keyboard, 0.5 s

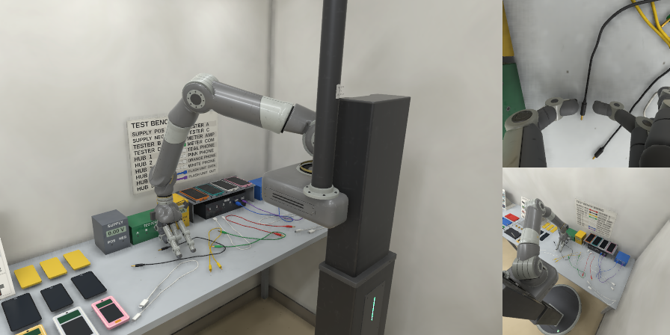R -314 702 1240, 4 100 -4, 68 -6 -73, 22, tips 0 -24 157, 30 122 159, 0 21 159, -30 122 160. Base. Camera 721, 0 30 96, 100 -1 0

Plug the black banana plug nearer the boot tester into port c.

> d1 f14 x13 thumb 0 8 -2 index 0 -7 6 middle 0 -9 -4 ring 0 -7 7
